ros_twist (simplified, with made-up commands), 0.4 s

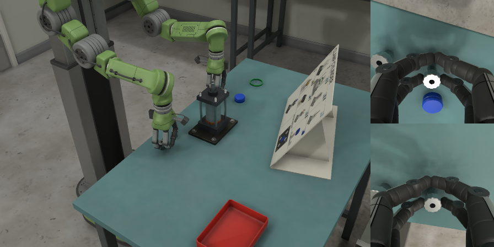R 496 -195 29, -1 0 -100, 24 -97 -1, 0, tips 18 -7 142, 18 4 141, -18 18 146, -18 -18 146. L 461 185 39, 0 0 -100, -24 97 0, 0, tips 19 8 142, 18 -3 141, -18 -18 146, -18 18 146. Base. Camera 1219 -993 935, -49 62 -61, 81 59 -5

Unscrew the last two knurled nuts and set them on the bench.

right_twist: {linear: {x: 0.000, y: 0.000, z: 0.000}, angular: {x: 0.00, y: 0.00, z: 0.00}}
right_gripper: {position: 0.000}
right_thumb: {thumb_x: 0.000, thumb_y: 0.000, thumb_z: 0.000}
right_index: {index_x: 0.000, index_y: 0.000, index_z: 0.000}
right_middle: {middle_x: 0.000, middle_y: 0.000, middle_z: 0.000}
right_ring: {ring_x: 0.000, ring_y: 0.000, ring_z: 0.000}
left_twist: {linear: {x: 0.000, y: 0.000, z: -0.024}, angular: {x: 0.00, y: 0.00, z: 0.00}}
left_gripper: {position: 0.000}
left_thumb: {thumb_x: 0.000, thumb_y: 0.000, thumb_z: 0.000}
left_index: {index_x: 0.000, index_y: 0.000, index_z: 0.000}
left_middle: {middle_x: 0.000, middle_y: 0.000, middle_z: 0.000}
left_ring: {ring_x: 0.000, ring_y: 0.000, ring_z: 0.000}
cmd_vel: {linear: {x: 0.000, y: 0.000}, angular: {z: 0.000}}
